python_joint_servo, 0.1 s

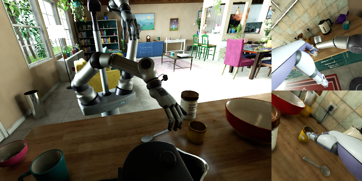R joints -30 59 60 -60 45 65, 726 21 63, 12 -1 -99, 99 -9 12, 6, tips 82 82 104, 28 104 133, 6 105 134, -16 98 129. L joints -66 1 84 -39 90 51, 309 85 385, 0 0 -100, -99 13 0, 106, tips 17 12 136, 28 -115 137, 6 -116 138, -18 -116 134. Camera 1046 -317 415, -79 46 -41, 52 85 -5
right.servo_j([-0.516, 1.030, 1.044, -1.041, 0.779, 1.131])
right.gripper.move(0.006)
right.move_thumb(0.082, 0.082, 0.104)
right.move_index(0.028, 0.104, 0.133)
right.move_middle(0.006, 0.105, 0.134)
right.move_ring(-0.016, 0.098, 0.129)
left.servo_j([-1.153, 0.024, 1.472, -0.679, 1.572, 0.885])
left.gripper.move(0.106)
left.move_thumb(0.017, 0.012, 0.136)
left.move_index(0.028, -0.115, 0.137)
left.move_middle(0.006, -0.116, 0.138)
left.move_ring(-0.018, -0.116, 0.134)

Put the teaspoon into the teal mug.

right.servo_j([-0.516, 1.030, 1.043, -1.040, 0.779, 1.130])
right.gripper.move(0.098)
right.move_thumb(0.026, -0.006, 0.138)
right.move_index(0.028, 0.113, 0.138)
right.move_middle(0.005, 0.115, 0.138)
right.move_ring(-0.017, 0.114, 0.134)
